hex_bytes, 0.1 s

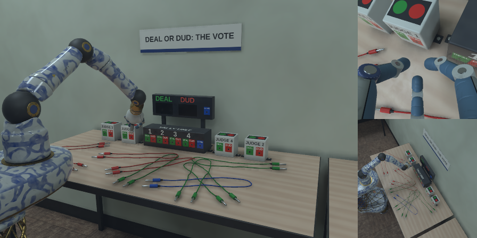R -249 373 1515, -23 72 65, 75 56 -36, 25, tips 0 -21 147, 18 10 147, -18 10 147. Base. Camera 489, 0 21 98, 100 2 0

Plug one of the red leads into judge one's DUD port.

6E97ED860879674739D29800800800800800800800800800800800800
